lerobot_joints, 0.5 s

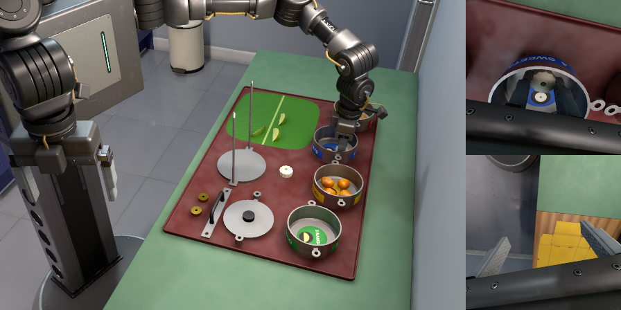R joints 147 30 -126 117 -65 41 -139, 441 -240 362, 0 0 -100, 76 65 0, 110. L joints 91 51 -116 69 -66 10 -51, 551 519 25, 0 -1 -100, 33 -95 1, 35. Torso joints 739. Base. Camera 950 -485 867, -48 60 -64, 78 63 1
{"right_j1.pos": 147.2, "right_j2.pos": 29.9, "right_j3.pos": -125.7, "right_j4.pos": 117.3, "right_j5.pos": -65.4, "right_j6.pos": 40.9, "right_j7.pos": -139.4, "right_grip.pos": 100, "left_j1.pos": 91.1, "left_j2.pos": 50.9, "left_j3.pos": -116.0, "left_j4.pos": 68.7, "left_j5.pos": -66.5, "left_j6.pos": 9.8, "left_j7.pos": -51.4, "left_grip.pos": 32, "t1.pos": 738.9, "forward.pos": 0.0, "left.pos": 0.0, "turn_left.pos": 0.0}

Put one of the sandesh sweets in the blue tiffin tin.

{"right_j1.pos": 147.2, "right_j2.pos": 29.9, "right_j3.pos": -125.7, "right_j4.pos": 117.3, "right_j5.pos": -65.4, "right_j6.pos": 40.9, "right_j7.pos": -139.4, "right_grip.pos": 100, "left_j1.pos": 91.2, "left_j2.pos": 50.9, "left_j3.pos": -116.0, "left_j4.pos": 68.8, "left_j5.pos": -66.5, "left_j6.pos": 9.8, "left_j7.pos": -51.4, "left_grip.pos": 45, "t1.pos": 738.9, "forward.pos": 0.0, "left.pos": 0.0, "turn_left.pos": 0.0}
